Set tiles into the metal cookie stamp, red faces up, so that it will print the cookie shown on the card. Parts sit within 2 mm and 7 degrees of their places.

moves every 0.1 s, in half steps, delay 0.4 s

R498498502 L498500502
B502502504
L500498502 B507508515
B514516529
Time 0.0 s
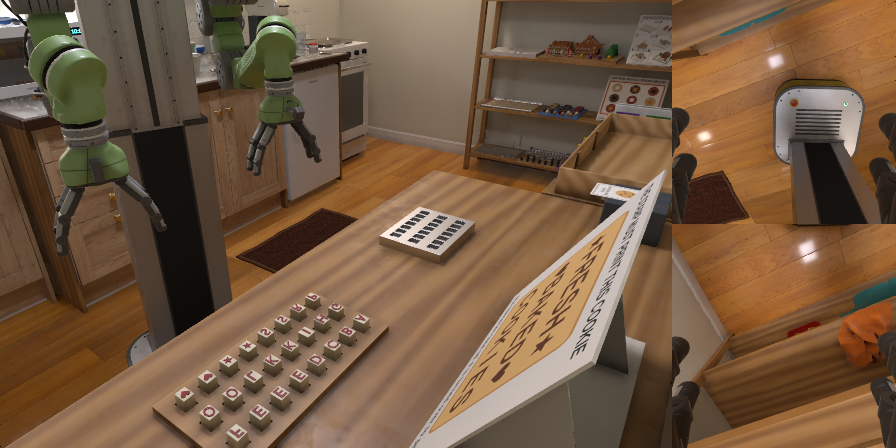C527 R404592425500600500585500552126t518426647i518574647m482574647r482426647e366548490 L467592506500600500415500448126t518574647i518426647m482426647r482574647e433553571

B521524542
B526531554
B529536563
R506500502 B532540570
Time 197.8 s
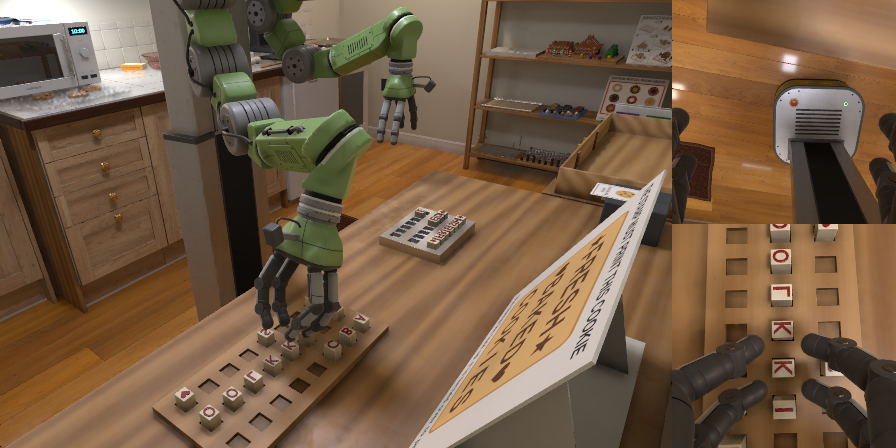C527 R479607383472589463420499560025t518479647i518520647m482520646r482479646e457562471 L537592560500600500454500411126t518574647i518426647m482426647r482574647e475553599

hold
hold
hold
R500498504
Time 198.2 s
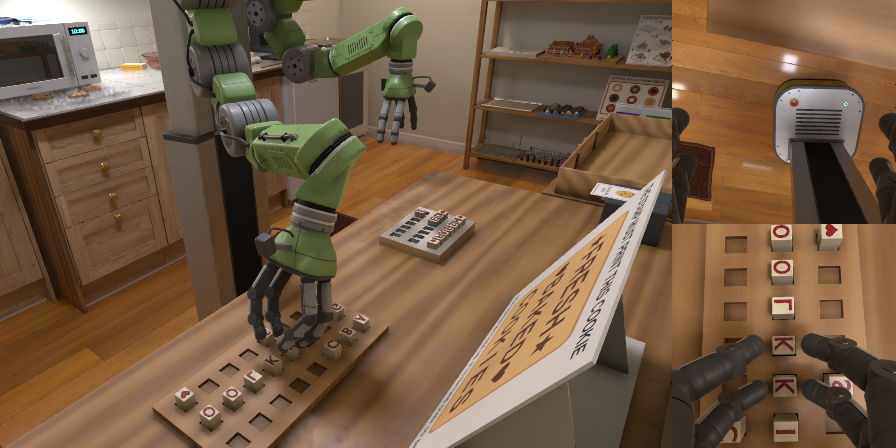C527 R477609381472588463420500560025t518479647i518520647m482520646r482479646e456562470 L537592561500600500454500411126t518574647i518426647m482426647r482574647e475553599

hold
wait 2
R498506502
R498514502
R500518502
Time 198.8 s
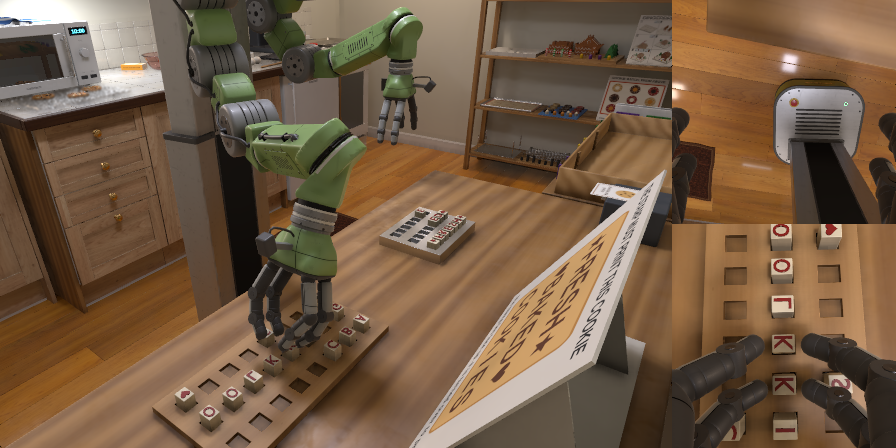C527 R478609381472588463420500560025t518479647i518520647m482520646r482479646e456562471 L537592561500600500454500411126t518574647i518426647m482426647r482574647e475553599

R500518502t500503500i500497500m500498500r500502500
R500512502t500505500i500495500m500496500r500504500
R498506502t500505500i500495500m500496500r500504500
Rt500505500i500494500m500496500r500504500
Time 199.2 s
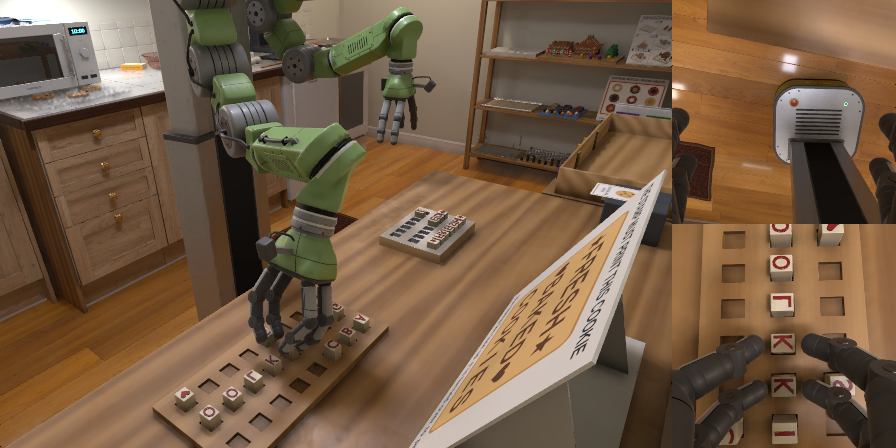C527 R477611381472588463420500560025t518479647i518520647m482520646r482479646e456563471 L537592561500600500454500411126t518574647i518426647m482426647r482574647e475553599

Rt500505500i500494500m500495500r500505500
Rt500505500i500494500m500501500r500499500
Rt500505500i500494500m500501500r500499500
Rt500505500i500494500
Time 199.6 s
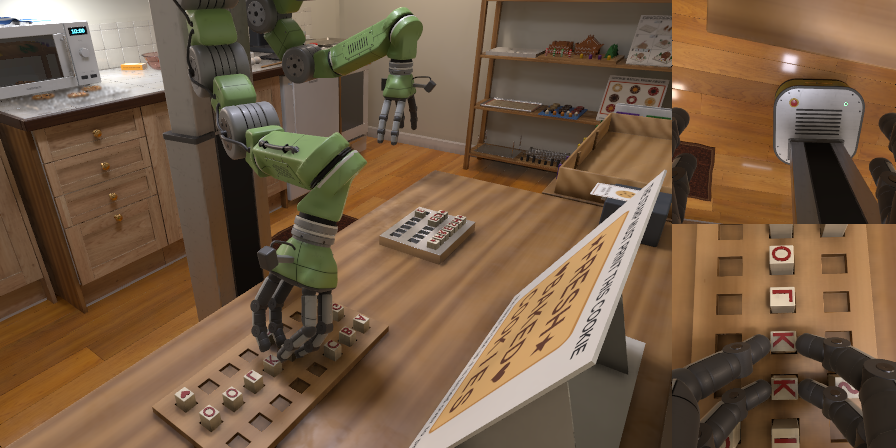C527 R478614381472588463420500560015t518484647i518516647m482517646r482483646e456563471 L537592561500600500454500411126t518574647i518426647m482426647r482574647e475553599

Rt500505500i500494500
Rt500501499i500498499m500498499r500502499
Rt500504498i500493497m500492498r500508498
Rt500508496i500487494m500486496r500514496
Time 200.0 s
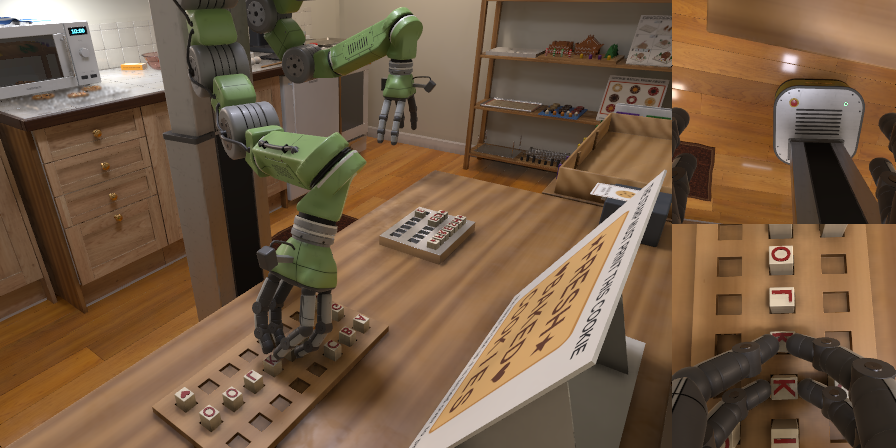C527 R477614381472588463420500560003t518490647i518509647m482518647r482482647e456564471 L537592561500600500454500411126t518574647i518426647m482426647r482574647e475553599

Rt500512494i500483491m500482493r500518493
R500494502t500505498i500493497m500492497r500508497
R500488502t500503499i500496498m500495498r500505498
R498482502t500502499i500497498
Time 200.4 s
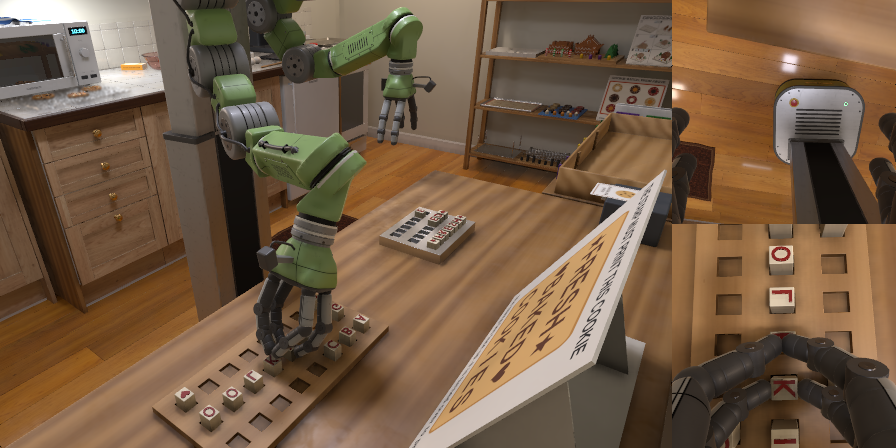C527 R477614381472588463420500560000t518493646i518505646m482516646r482484646e456564471 L537592561500600500454500411126t518574647i518426647m482426647r482574647e475553599

R498476502
R500474502
R500476502
R498486502t500502499
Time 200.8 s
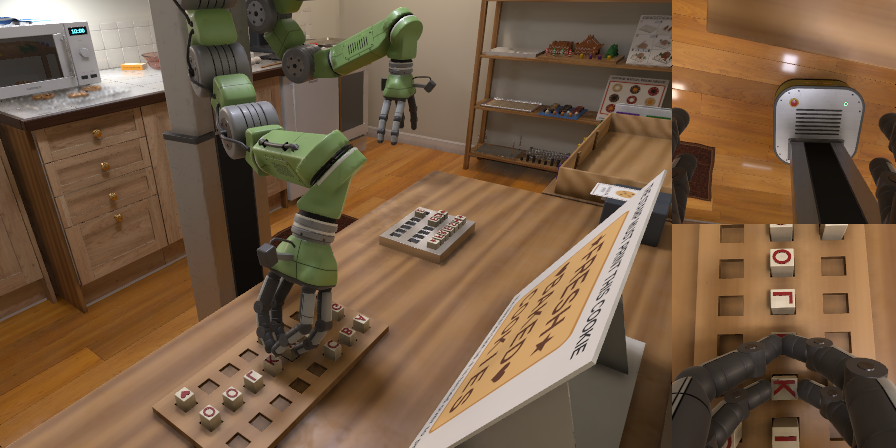C527 R478612381472588463420500560000t518493646i518505646m482516647r482484647e456563471 L537592561500600500454500411126t518574647i518426647m482426647r482574647e475553599

hold
hold
hold
R502490508
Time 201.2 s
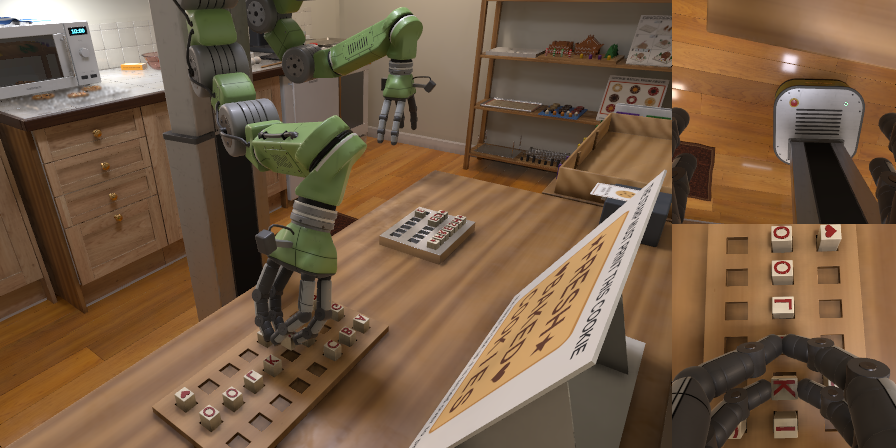C527 R478608381472588462420500560000t518493646i518506646m482516646r482484646e456562470 L537592561500600500454500411126t518574647i518426647m482426647r482574647e475553599

R508480514
R518478528
R530480546
R544488566
R554492580
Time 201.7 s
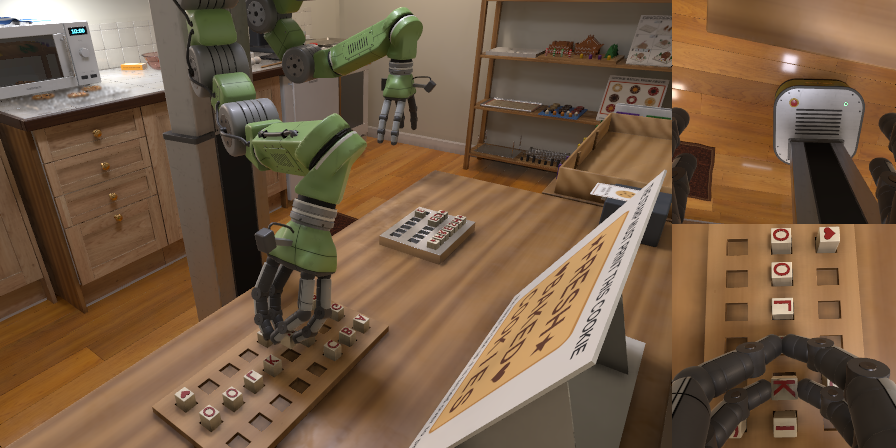C527 R478607381472588463420500560000t518493646i518506646m482516646r482484646e456562471 L537592560500600500454500411126t518574647i518426647m482426647r482574647e475553599

R558496586
R558498586
R558500586
R558500586
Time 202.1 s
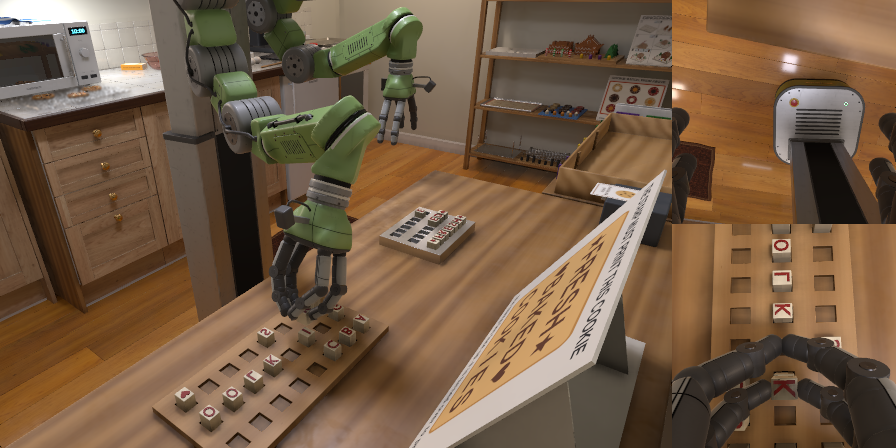C527 R484603390472588462420500560000t518493646i518506646m482516646r482484646e458562476 L537592560500600500454500411126t518574647i518426647m482426647r482574647e475553599

R558500586
R560498586
R558500586
R558500586
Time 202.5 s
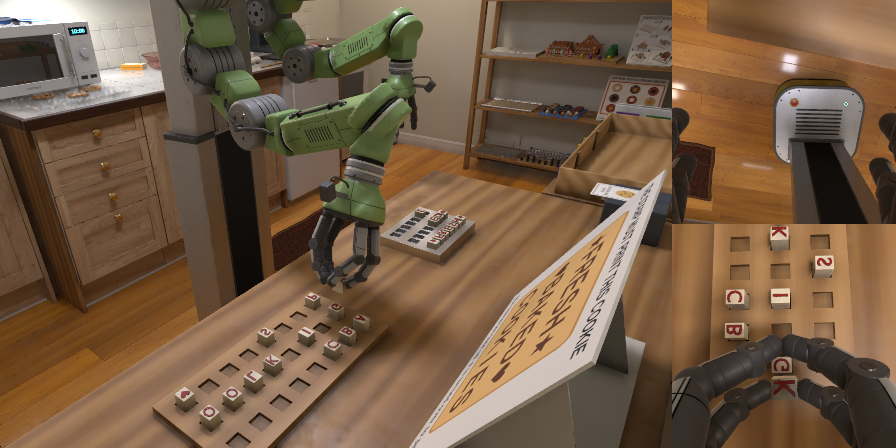C527 R497603409472588462420501560000t518493646i518506646m482516646r482484646e460563484 L537592561500600500454500411126t518574647i518426647m482426647r482574647e475553599

R558500586i500497499
R558500586
R560498584
R560498584
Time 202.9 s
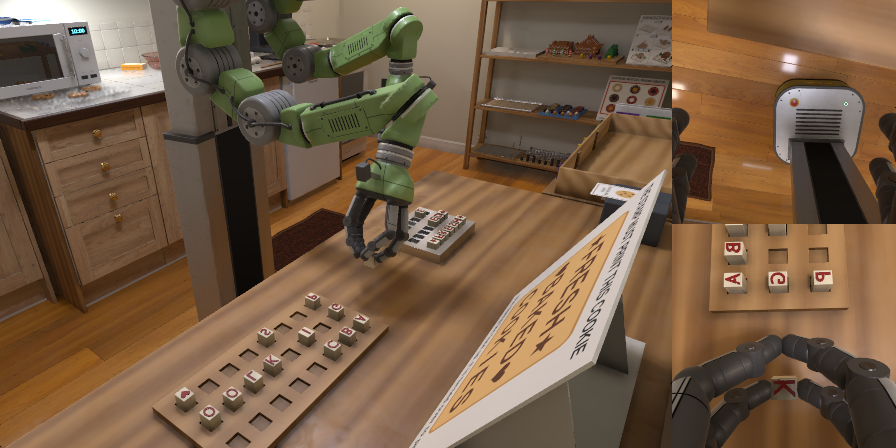C527 R511603427472588462420500560000t518493646i518506646m482516646r482484646e463562490 L537592561500600500454500411126t518574647i518426647m482426647r482574647e475553598

R558498584
R556500584
R550504576
R542508566i500496498
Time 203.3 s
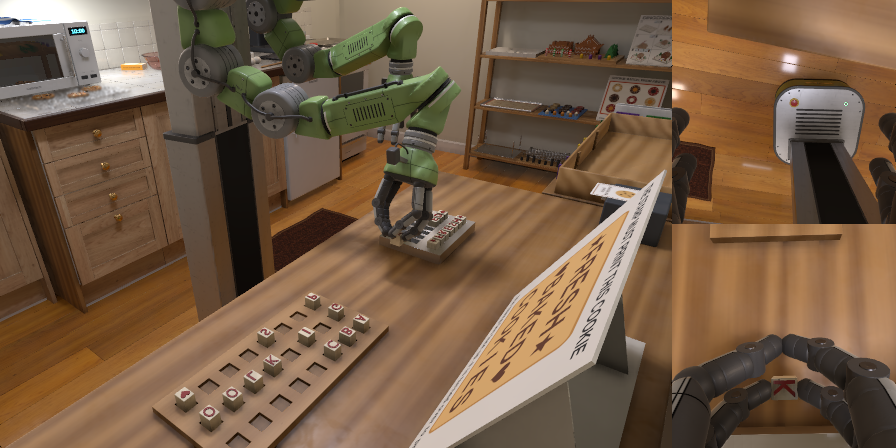C527 R524603446472588462420500560000t518493646i518506646m482516646r482484646e470560495 L537592561500600500454500411126t518574647i518426647m482426647r482574647e475553599

R532510550
R520508532
R508504514
R500502504
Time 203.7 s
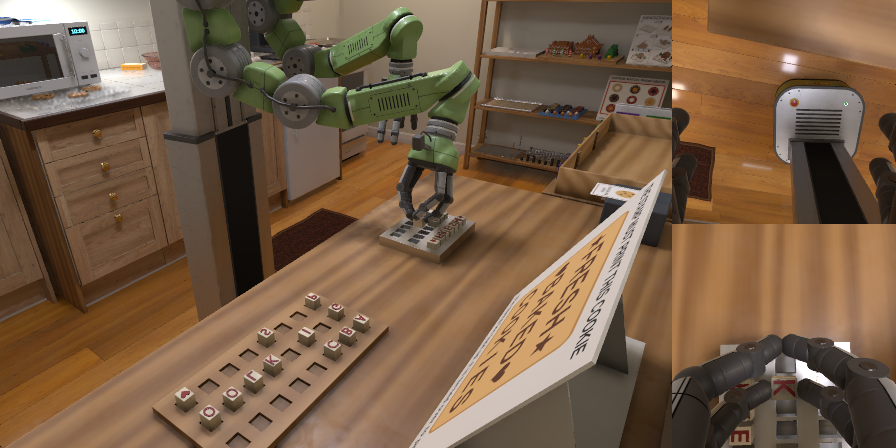C527 R537603463471588462420500560000t518493646i518506646m482516646r482484646e479557500 L537592561500600500454500411126t518574647i518426647m482426647r482574647e475553599

R498498500
hold
hold
hold
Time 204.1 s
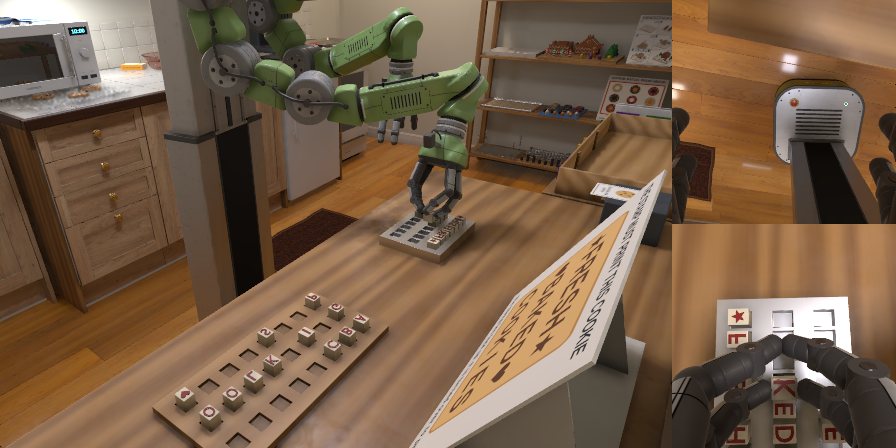C527 R542606471471588462420500560000t518493646i518506646m482516646r482484646e483556502 L537592561500600500454500411126t518574647i518426647m482426647r482574647e475553599

R498500498
hold
hold
hold
R498504500
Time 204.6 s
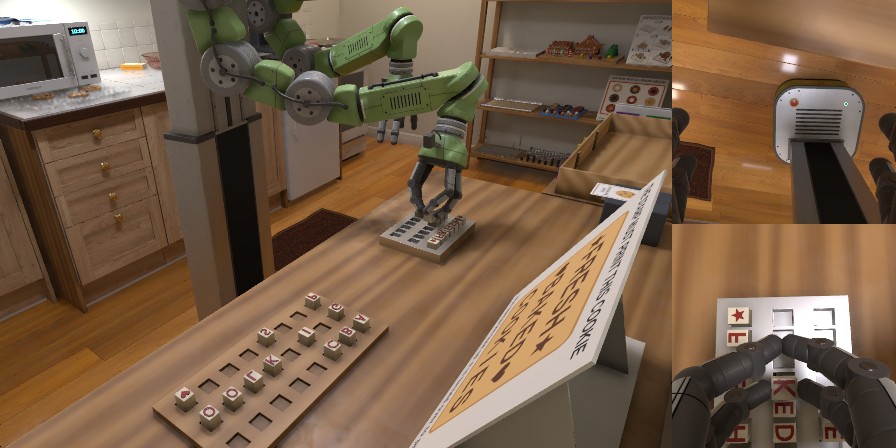C527 R542606471472588463420500560000t518493646i518506646m482516646r482484646e483556502 L537592561500600500454500411126t518574647i518426647m482426647r482574647e475553599

R498508500t500502499
R498514500
R496516500
R496516500
R498514500i500497499
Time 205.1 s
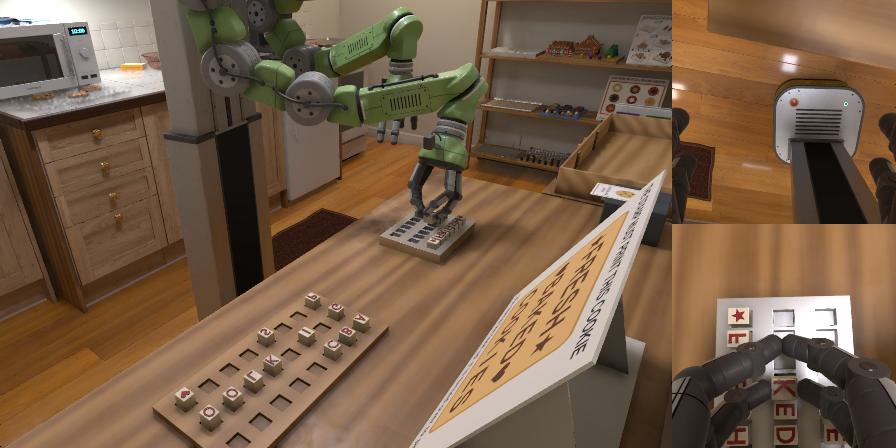C527 R542606471472588463420500560000t518493646i518506646m482516646r482484646e483556502 L537592561500600500454500411126t518574647i518426647m482426647r482574647e475553599

R498512500
R498508500
R498504500
hold
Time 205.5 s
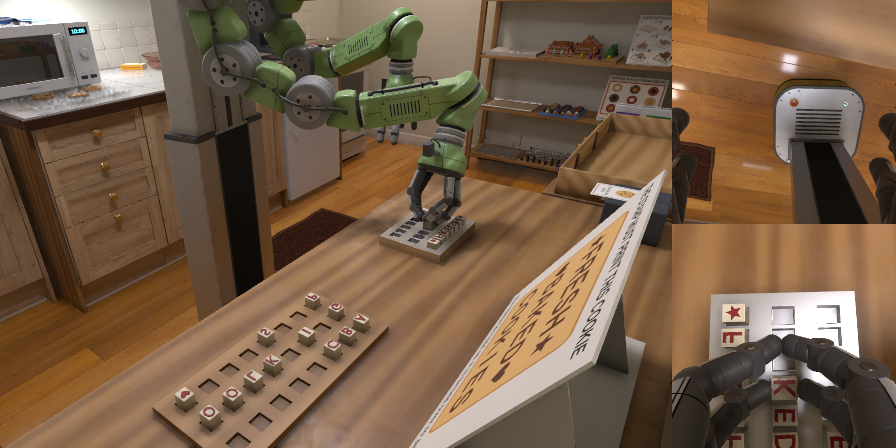C527 R542610471472588463420500560000t518493646i518505646m482516646r482484646e483558502 L537592561500600500454500411126t518574647i518426647m482426647r482574647e475553599

hold
hold
hold
hold
